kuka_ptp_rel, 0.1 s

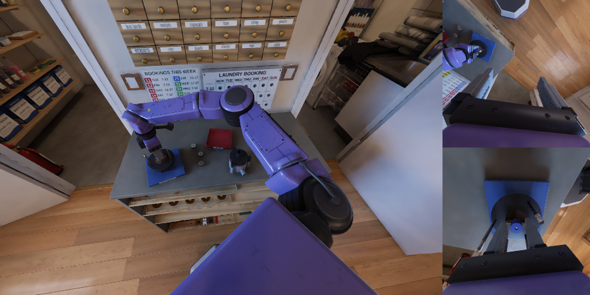R joints 102 18 67 70 80 92 116, 592 -89 107, 0 0 -100, -100 9 0, 38. L joints 152 -1 14 48 43 -133 61, 540 171 484, 0 0 -100, 0 100 0, 94. Torso joints 779. Base. Head -40 50. Camera 109 -49 630, 49 -41 -77, -64 -77 0

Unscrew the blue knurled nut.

R: PTP_REL {A1 0.24, A2 -0.02, A3 -0.34, A4 0.16, A5 0.41, A6 -0.26, A7 -12.56}
R: GRIP(5.8)
